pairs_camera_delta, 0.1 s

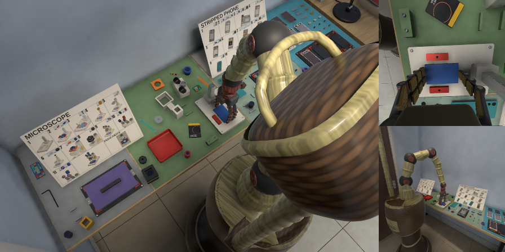R 167 -68 1454, -3 46 89, -59 -72 36, 89. Base. Camera 2092, 3 -46 -89

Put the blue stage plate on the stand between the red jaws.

position x=+0 y=-1 z=+1 rotation rx=-0.1 ry=+0.2 rz=-0.1 grip=+10 | base forward=+0 left=+0 turn_left=+0.0
